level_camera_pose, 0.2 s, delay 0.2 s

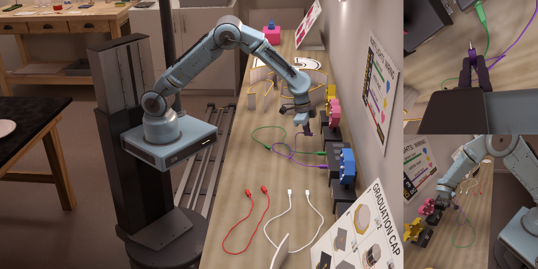R 361 779 1403, 20 97 -11, -45 -1 -89, 10. Base. Camera 888, -3 48 88, 100 7 0
R590695601520597489455499411010 B500500500

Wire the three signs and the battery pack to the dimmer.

R597695617522597496483500402000
